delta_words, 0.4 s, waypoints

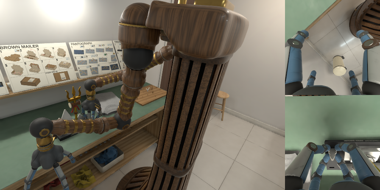R -310 740 1005, -1 100 2, -100 -1 -2, 28, tips 0 -24 179, 24 0 179, 0 24 179, -24 0 179. L -361 724 516, 0 100 0, 56 0 83, 195, tips 0 110 179, 110 0 179, 0 -110 179, -110 0 179. Base. Camera 791, 4 45 89, 100 -10 0

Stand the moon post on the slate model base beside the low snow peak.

R right 4 up 47 away 7 open 1t500499500i500500499m500501499r500500500 L right 0 tipaway 0 B500500500
